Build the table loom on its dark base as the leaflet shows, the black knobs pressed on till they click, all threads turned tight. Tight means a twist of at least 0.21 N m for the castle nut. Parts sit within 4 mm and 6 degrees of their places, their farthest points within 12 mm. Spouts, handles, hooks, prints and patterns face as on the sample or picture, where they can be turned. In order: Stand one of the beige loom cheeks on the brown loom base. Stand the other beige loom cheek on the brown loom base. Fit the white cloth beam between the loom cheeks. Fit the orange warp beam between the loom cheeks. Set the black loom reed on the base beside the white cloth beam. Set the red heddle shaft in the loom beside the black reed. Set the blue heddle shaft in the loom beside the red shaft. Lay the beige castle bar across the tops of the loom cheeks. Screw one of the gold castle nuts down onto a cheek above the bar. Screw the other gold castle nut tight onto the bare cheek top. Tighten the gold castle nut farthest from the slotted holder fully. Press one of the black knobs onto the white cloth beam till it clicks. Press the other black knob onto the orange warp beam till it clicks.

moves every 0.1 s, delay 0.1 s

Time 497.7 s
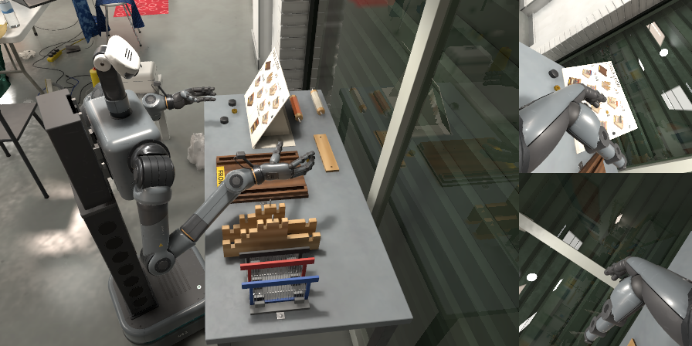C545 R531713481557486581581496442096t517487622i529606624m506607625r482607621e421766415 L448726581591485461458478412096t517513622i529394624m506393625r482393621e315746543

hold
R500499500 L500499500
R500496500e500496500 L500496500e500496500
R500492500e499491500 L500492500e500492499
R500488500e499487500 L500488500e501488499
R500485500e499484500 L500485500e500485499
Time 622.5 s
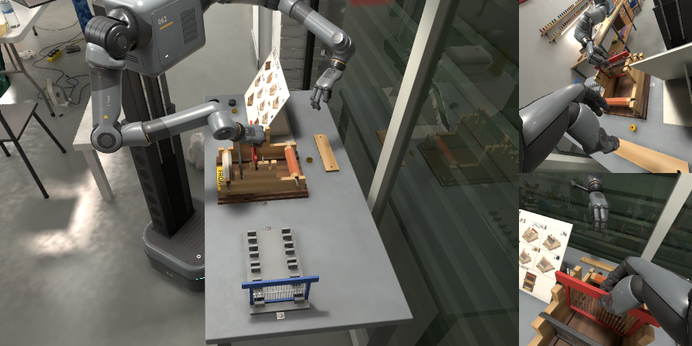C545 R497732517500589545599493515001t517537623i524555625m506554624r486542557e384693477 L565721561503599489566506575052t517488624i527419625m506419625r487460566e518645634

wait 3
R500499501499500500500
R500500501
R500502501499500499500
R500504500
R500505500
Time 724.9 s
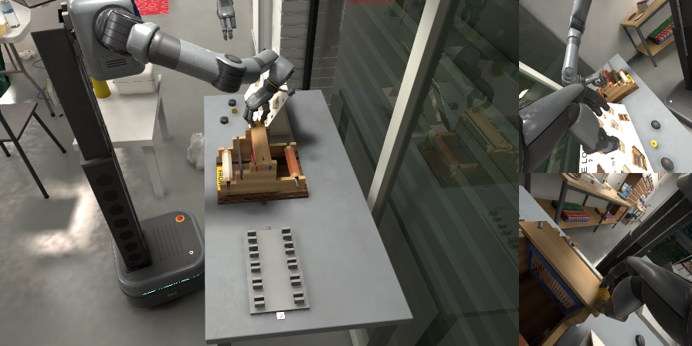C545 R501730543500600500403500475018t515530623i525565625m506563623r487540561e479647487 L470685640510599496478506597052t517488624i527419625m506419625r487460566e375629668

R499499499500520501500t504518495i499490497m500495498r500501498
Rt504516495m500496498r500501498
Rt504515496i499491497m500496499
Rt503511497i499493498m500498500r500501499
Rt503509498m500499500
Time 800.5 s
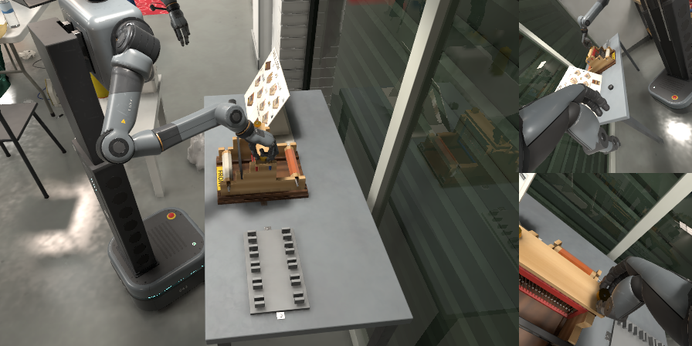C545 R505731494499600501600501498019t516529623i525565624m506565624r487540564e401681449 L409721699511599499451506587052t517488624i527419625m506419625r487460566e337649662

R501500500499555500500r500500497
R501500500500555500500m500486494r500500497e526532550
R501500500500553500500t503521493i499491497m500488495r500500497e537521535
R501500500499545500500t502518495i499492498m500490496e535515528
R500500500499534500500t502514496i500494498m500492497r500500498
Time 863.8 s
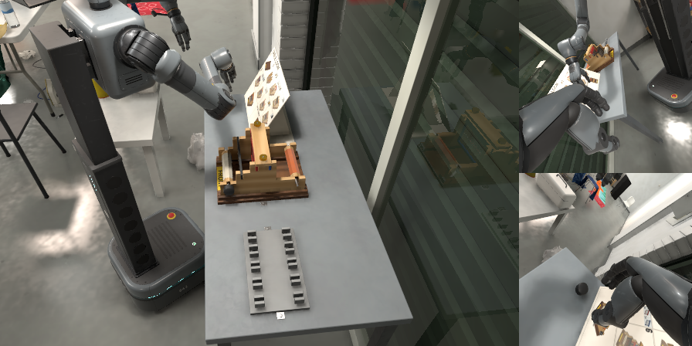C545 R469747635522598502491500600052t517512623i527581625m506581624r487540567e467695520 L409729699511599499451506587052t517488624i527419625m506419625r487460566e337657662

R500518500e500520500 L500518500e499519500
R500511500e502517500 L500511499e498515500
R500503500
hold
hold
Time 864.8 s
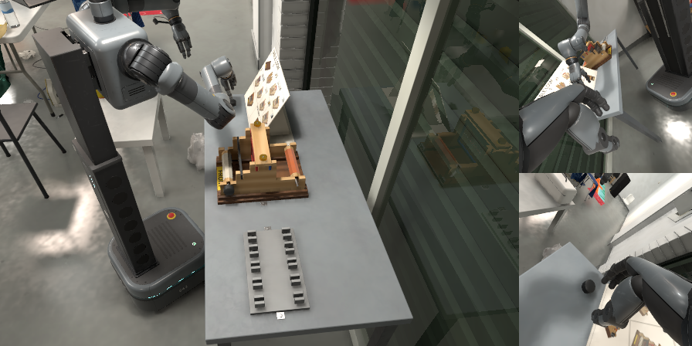C545 R469756636522598502494500600054t517512623i527581625m506582624r487540567e467704521 L409737699511599499451506587052t517488624i527419625m506419625r487460566e337665662

R497510517500515501500i500501500
R497511519500517500500
R497511519500517500500
R497511519500517500500
R497511518500516500500 L500500500
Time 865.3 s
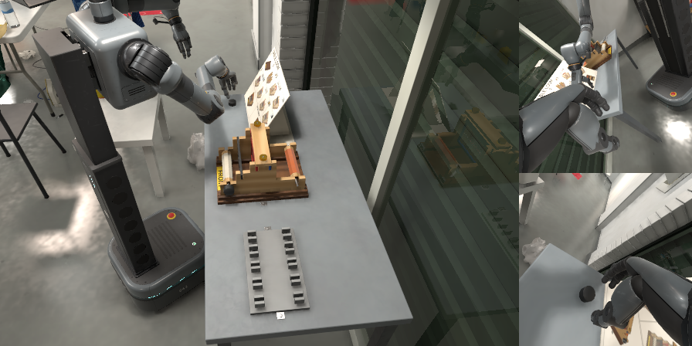C545 R467761645520598495524500597056t517511623i527583625m506583624r487540567e457707533 L409737699511599499451506587052t517488624i527419625m506419625r487460566e337665662

R497508514500513500500
R498505510500509500500
R499503505500505500500
R500501502
hold
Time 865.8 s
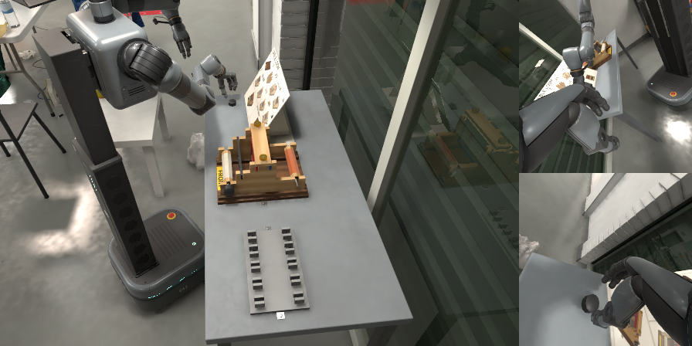C545 R466765651519598491541501591056t517511623i527583625m506583624r487540567e449705543 L409737699511599499451506587052t517488624i527419625m506419625r487460566e337665662

hold
hold
R501504499t500501500i500499500m500499500
R502508499
R504513499501500499500
R505518498e503498501
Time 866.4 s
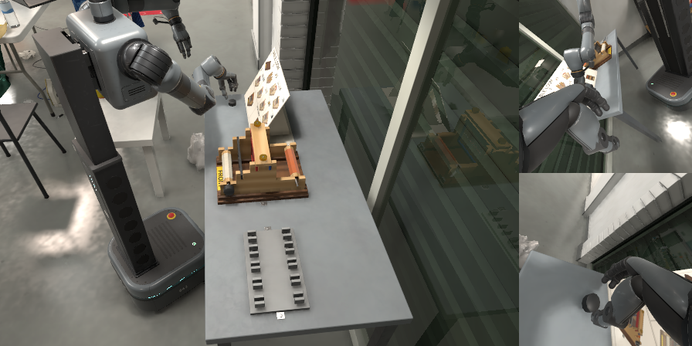C545 R467766651519598491541501591055t517511623i527582625m506582624r487540567e448705544 L409737699511599499451506587052t517488624i527419625m506419625r487460566e337665662

R505521498e506496503
R506520498e503497504
R505516498e500498503
R503511499e500498503
R501506499e501499502
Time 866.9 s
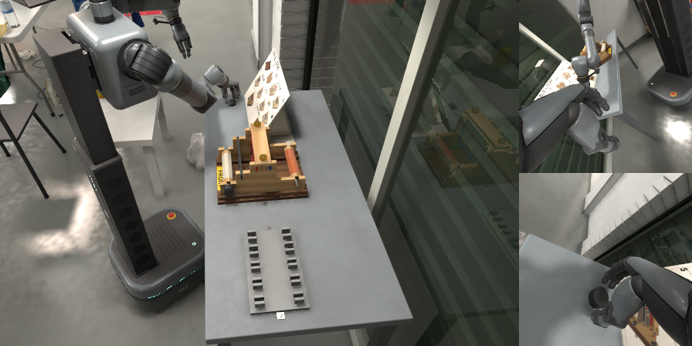C545 R470776650520598492541500591054t517511623i527582625m506582624r487540567e449704545 L409737699511599499451506587052t517488624i527419625m506419625r487460566e337665662

hold
R500500499
Rt500503500i500497500m500497500
Rt500509500i499492500m500492500
Rt500512500i499488500m500488500
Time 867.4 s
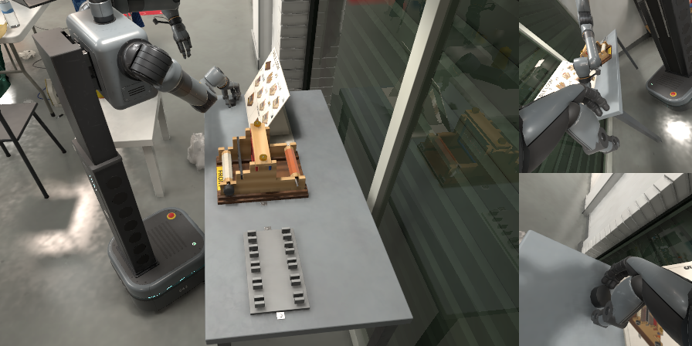C545 R470778650520598492541499591051t517513623i527581625m506580624r487540567e450704545 L409737699511599499451506587052t517488624i527419625m506419625r487460566e337666662

Rt500511500i499488500m500488500
Rt500510500i499488500m500488500
Rt500498500i500499499m500497500
Rt502519495i499490497m500493497r500500498
Rt505540484i499481493m500485492r500500497
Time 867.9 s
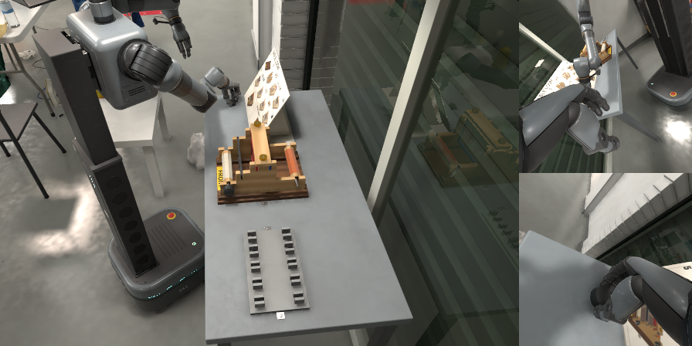C545 R470778650520598492541499591033t516520624i526570625m506568625r487540567e450704545 L409737699511599499451506587052t517488624i527419625m506419625r487460566e337666662

Rt507552473i498474490m500478488r500500497
Rt507549474i498473490r500500497
Rt508550473i497470488m500476488r500500497
Rt509549474i497469488r500500497
Rm500475488r500500497
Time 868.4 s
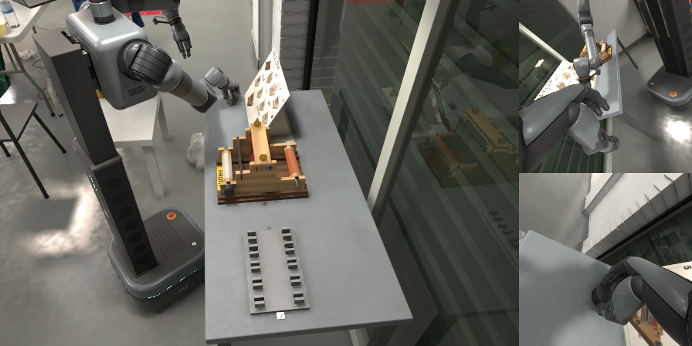C545 R470778650520598492541499591027t514525622i526570624m506567624r487540562e450704545 L409737699511599499451506587052t517488624i527419625m506419625r487460566e337666662

hold
Rt511549473r500501497
R500495499
R501487498500501500500
R505478491502502502500r500501499
R510471478504504504500
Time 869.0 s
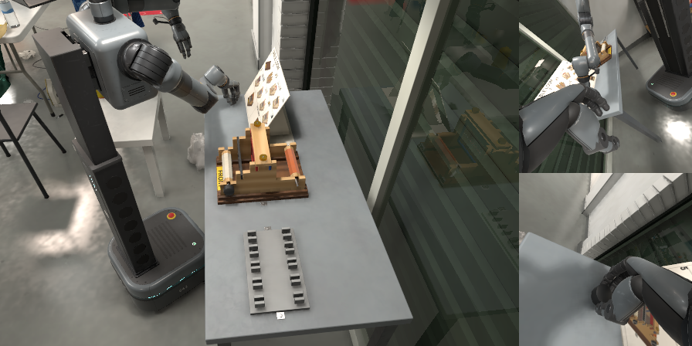C545 R470775649520598492542499591027t515525623i526570624m506567624r487541557e451704544 L409738699511599499451506587052t517488624i527419625m506419625r487460566e337666662

R515467466506506506500 L500499499
R517465461507506507500e521508450
R517466460507506507500e518504451
R517467461507507507500e513503453
R516467461507507508500e509501454
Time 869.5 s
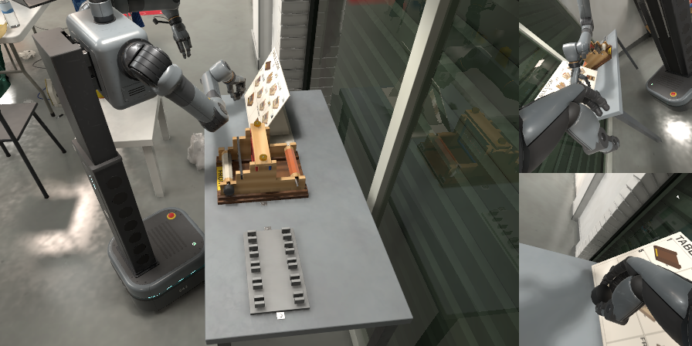C545 R477758632508600502551494586027t515525623i526570624m506567624r487542557e462708520 L409737699511599499451506587052t517488624i527419625m506419625r487460566e337665662

R516466461507507508500
R517466461507507508500
R517467460507507507500
R516467460507506507500
R516468461507506508500
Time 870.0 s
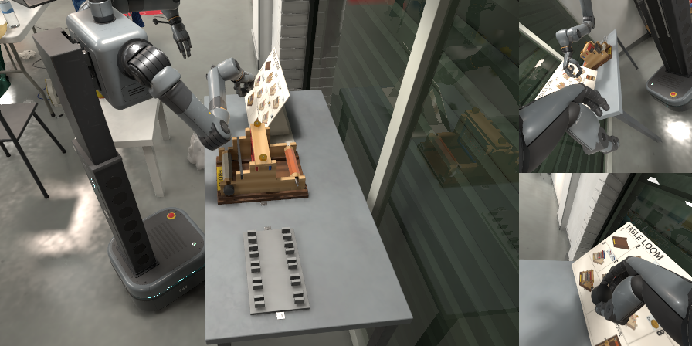C545 R486739611495599516563490577027t515525623i526570624m506567624r487542557e464708495 L409737699511599499451506587052t517488624i527419625m506419625r487460566e337665662

R517469461507507508500
R517471460507507508500e497485459
R517477458507506508500
R518484455507506507500
R519491453506507507500
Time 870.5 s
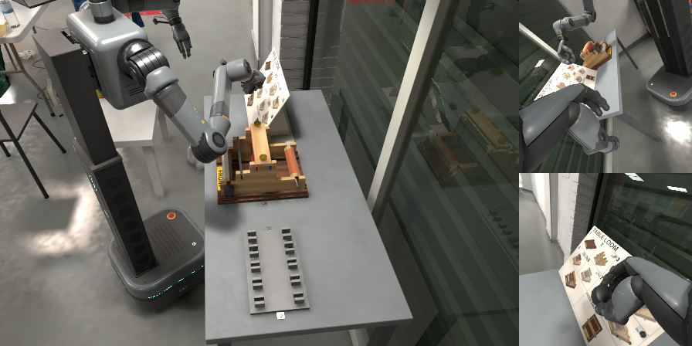C545 R494723589484594531573490568027t515525623i526570624m506567624r487542557e462701472 L409737699511599499451506587052t517488624i527419625m506419625r487460566e337666662

R519497452506507507500
R520500451507506508500
R520501450507506508500
R521501450507507507500t511549473r500501499
R520502450507507507500
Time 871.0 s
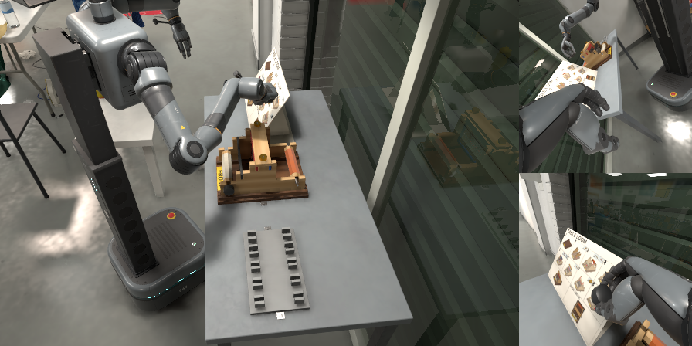C545 R505721563476585546582493556027t515525623i526570624m506567624r487542557e448690450 L409737699511599499451506587052t517488624i527419625m506419625r487460566e337665662

R520502450507506508500
R520501451507506508500
R520501451507507507500
R520502450507507507500m500478489
R520501450507506508500
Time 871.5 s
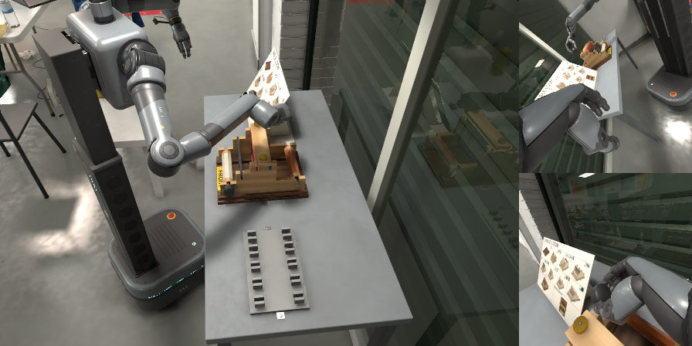C545 R516721535472574561590498544027t519525623i526571625m506565624r486543556e436683440 L409737699511599499451506587052t517488624i527419625m506419625r487460566e337665662

R519501450507506508500
R519501451507506508500
R520502451507506508500
R520501451507507508500
R519501451507507508500
